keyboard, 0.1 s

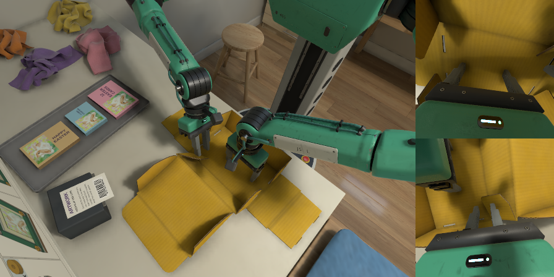R 15 661 404, 13 92 -36, -71 -17 -68, 26. L 135 695 364, -1 100 -1, -69 0 72, 89. Base. Camera 710, 4 83 55, 100 -5 0

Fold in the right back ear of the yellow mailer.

R> a1 r18 w9 i3 j1
